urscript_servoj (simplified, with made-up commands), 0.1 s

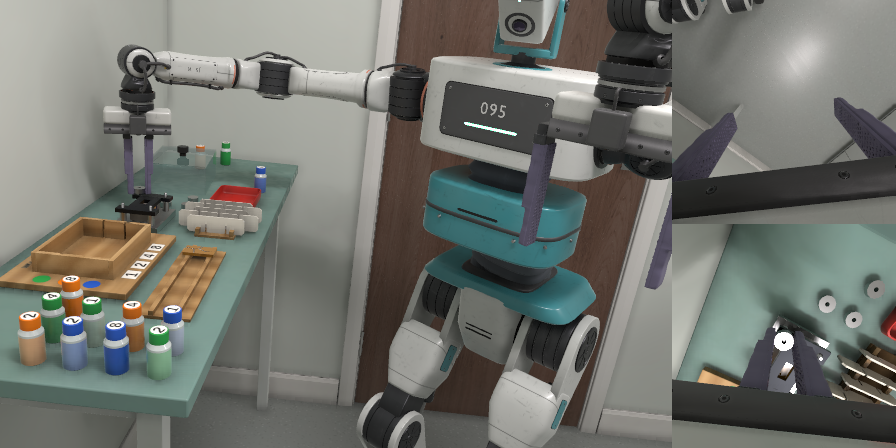R joints 85 71 -78 58 -95 95 106, 453 -619 61, 0 0 -100, -86 50 0, 23. L joints -36 134 49 95 124 -90 36, 445 294 229, 0 0 -100, 0 100 0, 128. Torso joints 327. Base. Camera 1091 481 457, -71 -61 -34, -67 74 9
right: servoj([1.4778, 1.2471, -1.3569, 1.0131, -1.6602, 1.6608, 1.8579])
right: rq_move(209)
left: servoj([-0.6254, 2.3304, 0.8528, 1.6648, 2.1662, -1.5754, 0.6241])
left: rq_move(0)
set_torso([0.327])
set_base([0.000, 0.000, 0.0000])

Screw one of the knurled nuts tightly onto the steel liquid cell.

right: servoj([1.4924, 1.2492, -1.3879, 1.0146, -1.6469, 1.6485, 2.0065])
right: rq_move(255)
left: servoj([-0.6277, 2.3287, 0.8511, 1.6690, 2.1635, -1.5706, 0.6255])
set_torso([0.329])
set_base([0.000, 0.000, -0.0003])
